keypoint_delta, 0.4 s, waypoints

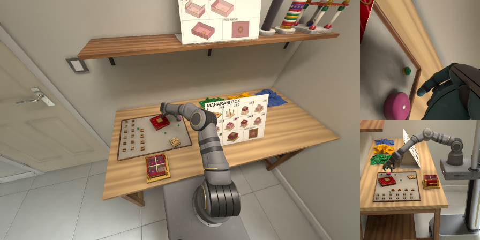R -7 673 636, 42 91 -5, 12 0 99, 29, tips 13 11 104, 13 68 105, 6 37 62. Base. Camera 714, 0 75 67, 100 0 0

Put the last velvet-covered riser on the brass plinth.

R497517499503499510500499490t500507500i500492500m500500499 B500500500
